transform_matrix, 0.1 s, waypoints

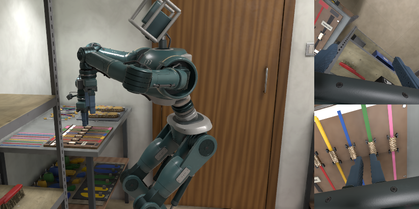R 383 -176 56, 0 1 -100, -45 -89 -1, 15. L 401 162 231, 0 0 -100, 0 100 0, 110. Base. Camera 582 1465 582, -33 -91 -26, -94 34 0
right matrix: 0.891 -0.454 0.001 0.383 -0.454 -0.891 0.005 -0.176 -0.001 -0.005 -1.000 0.056; gripper: 0.015
left matrix: -1.000 0.000 0.000 0.401 0.000 1.000 0.000 0.162 0.000 0.000 -1.000 0.231; gripper: 0.110
base: 0.000 0.000 0.000

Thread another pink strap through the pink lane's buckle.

right matrix: 0.891 -0.453 0.003 0.442 -0.453 -0.891 0.003 -0.195 0.002 -0.004 -1.000 0.056
base: 0.000 -0.001 0.001
